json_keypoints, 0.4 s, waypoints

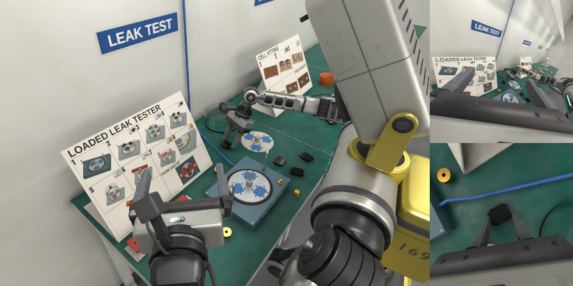R 490 -289 19, 18 38 -91, 90 -43 0, 47. L 310 238 392, 57 -82 -7, -81 -57 8, 110. Base. Camera 116 467 708, 39 -66 -64, -85 -52 1
{"right": {"points": [468.5, -334.1, 128.3, 459.7, -274.4, 19.4, 520.0, -302.8, 19.4]}, "left": {"points": [241.5, 336.4, 400.4, 256.9, 200.8, 397.5, 362.8, 275.4, 386.5]}, "base": [0.0, 0.0, 0.000]}

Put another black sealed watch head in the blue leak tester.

{"right": {"points": [468.4, -333.9, 130.8, 449.9, -269.6, 22.0, 529.1, -307.2, 21.6]}, "left": {"points": [241.5, 336.4, 400.3, 256.9, 200.9, 397.4, 362.8, 275.5, 386.5]}, "base": [-0.4, 0.1, 0.000]}
